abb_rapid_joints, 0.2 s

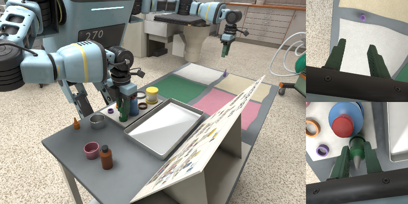R joints 97 43 -92 121 71 -85 -10, 393 -163 62, 0 -1 -100, 100 -1 0, 25. L joints 107 69 -86 70 89 -84 1, 514 576 135, 0 0 -100, -1 -100 0, 40. Torso joints 412. Base. Camera 837 -552 472, -51 67 -54, 78 62 3
T_ROB_R: MoveAbsJ [97.3,42.9,-91.9,121.4,70.7,-85.1,-9.7], vmax, fine, tool0;
T_ROB_R: g_MoveTo 25.0;
T_ROB_L: MoveAbsJ [107.3,69.1,-86.4,70.3,88.7,-84.3,0.8], vmax, fine, tool0;
T_ROB_L: g_MoveTo 40.0;
Set_torso [411.6];
Set_base [0.0,0.0,0.0];

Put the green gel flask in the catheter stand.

T_ROB_R: MoveAbsJ [97.3,42.9,-92.0,121.4,70.6,-85.1,-9.7], vmax, fine, tool0;
T_ROB_R: g_MoveTo 42.0;
